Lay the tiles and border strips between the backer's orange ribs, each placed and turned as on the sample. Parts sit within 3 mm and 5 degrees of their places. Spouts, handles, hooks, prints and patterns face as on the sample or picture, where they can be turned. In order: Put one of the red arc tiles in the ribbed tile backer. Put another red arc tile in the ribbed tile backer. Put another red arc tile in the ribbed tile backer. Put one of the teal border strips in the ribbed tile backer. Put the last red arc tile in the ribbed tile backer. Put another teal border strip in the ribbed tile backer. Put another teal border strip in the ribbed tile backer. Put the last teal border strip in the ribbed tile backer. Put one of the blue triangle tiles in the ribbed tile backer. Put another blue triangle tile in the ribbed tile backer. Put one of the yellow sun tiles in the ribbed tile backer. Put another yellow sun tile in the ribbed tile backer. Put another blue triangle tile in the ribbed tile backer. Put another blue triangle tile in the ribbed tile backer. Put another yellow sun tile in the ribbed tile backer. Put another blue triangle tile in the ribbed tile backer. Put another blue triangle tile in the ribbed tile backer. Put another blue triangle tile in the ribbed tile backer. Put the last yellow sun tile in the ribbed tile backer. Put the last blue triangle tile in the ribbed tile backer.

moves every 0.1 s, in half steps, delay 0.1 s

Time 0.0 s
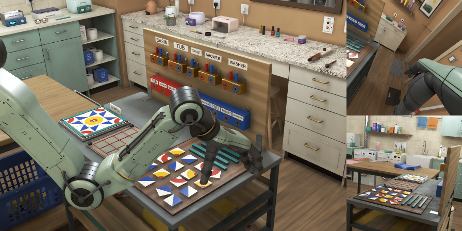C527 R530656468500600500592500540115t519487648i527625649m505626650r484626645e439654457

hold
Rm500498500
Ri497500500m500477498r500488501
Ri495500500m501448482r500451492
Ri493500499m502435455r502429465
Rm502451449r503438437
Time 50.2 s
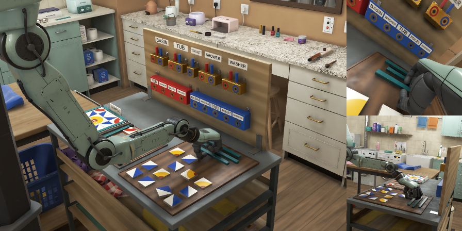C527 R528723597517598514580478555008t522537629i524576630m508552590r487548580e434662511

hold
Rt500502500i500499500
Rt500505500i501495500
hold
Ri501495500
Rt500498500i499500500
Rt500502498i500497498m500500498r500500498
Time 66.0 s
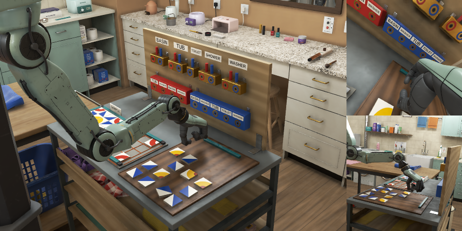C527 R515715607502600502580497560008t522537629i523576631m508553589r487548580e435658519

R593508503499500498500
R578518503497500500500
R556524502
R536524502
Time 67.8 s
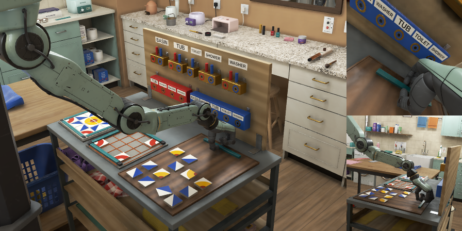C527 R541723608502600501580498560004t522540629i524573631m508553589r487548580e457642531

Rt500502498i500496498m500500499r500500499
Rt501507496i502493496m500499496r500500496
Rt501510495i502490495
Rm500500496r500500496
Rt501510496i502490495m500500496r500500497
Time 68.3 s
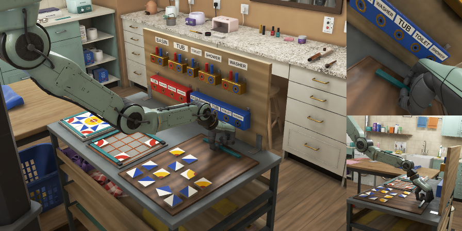C527 R541724608502600501580498560002t522540628i525571630m508552586r487549577e457642531

Rm500500496r500500497
R500496500m500500496r500500497
R500490500t501510496m500500496r500501497
R500480500
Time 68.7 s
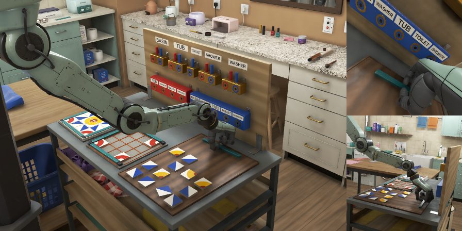C527 R541723608502600501580498560001t523541628i525570631m508552582r487549573e456643530

R497472500500498500500m500500496r500501497
R487472499500492500500
R476478497500486500500
R460480496500478500500m500502499r500501498
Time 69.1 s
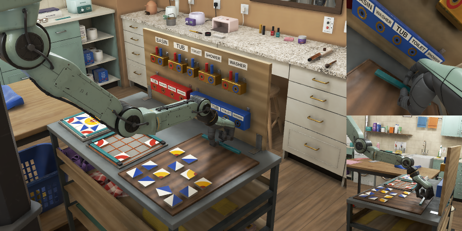C527 R540718608502600501578498562001t523541628i525571631m508552577r487550569e454645529

R445482495501470502500
R438488495501466502500
R435496495498464501500
R433500496498462501500
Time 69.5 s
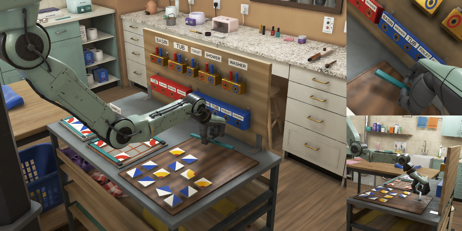C527 R529714607502600502564497577002t523541628i525571631m508554576r487551568e448652523

R433500496501462502500
R434502493501464502500
R434502493500464503500
R433500496500462503500
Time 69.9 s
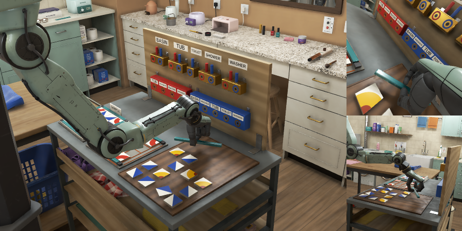C527 R514714605502600502540497592002t523541628i525571631m508554576r487551568e441657517

R433500496500462503500
R432502494500462503500
R433500496498464501500
R433500496498464501500
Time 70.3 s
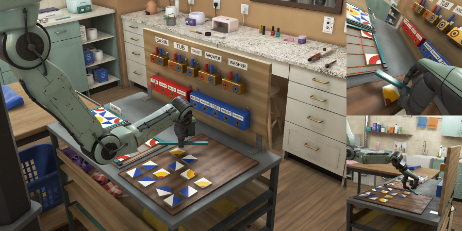C527 R500714604501600502513498599002t523541628i525571631m508554576r487551568e437660514

R434500493500462503500
R435500495500462503500
R433502496500464503500
R433500496501464502500
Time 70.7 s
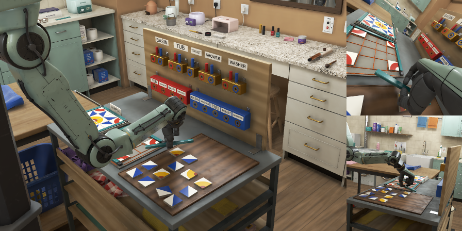C527 R485714603500600502484498599002t523541628i525571631m508554576r487551568e433661513

R432500494501462502500
R435500495498462501500
R435500495498464501500
R441502495500468503500
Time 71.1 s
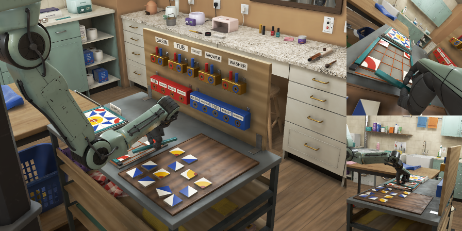C527 R470714602500600502458498590002t523541628i525571631m508554576r487551568e430662512

R451506496500474503500
R466510497498480501500
R479516498498488501500
R490514500500494500500
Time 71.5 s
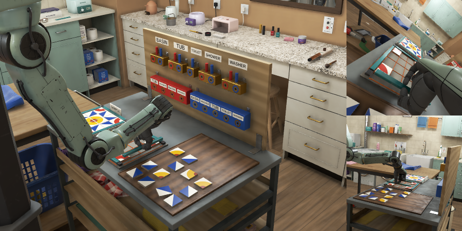C527 R459716601499600502440498580002t523541628i525571631m508554576r487551568e428663513

R497510500
R500504500501500502500
hold
hold
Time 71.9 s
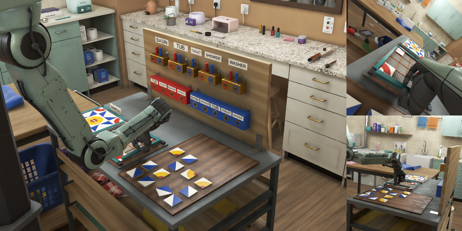C527 R458718601499600502438498578002t523541628i525571631m508554576r487551568e427663513

R500500500t502510496i501489494r500501500
hold
R500500500
hold
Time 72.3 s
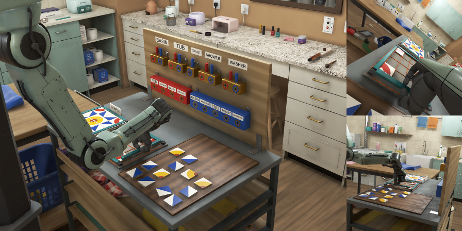C527 R458718601498600502438497578002t523541628i525570631m508554576r487551567e428663513

hold
R501502502499498498500
R502506503500494497500
R501516502
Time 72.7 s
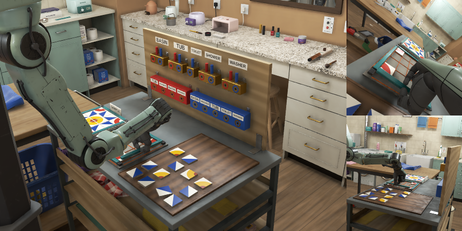C527 R458719601499600502437498578003t523540628i525570631m508554576r487552568e428663513

R500522500
R499518498
R500508500
hold
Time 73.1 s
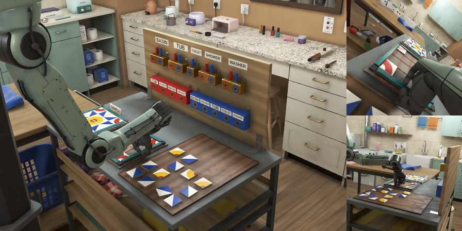C527 R458722601499600502436498577003t523540628i525570631m508554576r487552568e428662514

hold
Rt501508497i501492496
R500498500t500503499i500497499
R500494500t500499500i500501500
R500490500
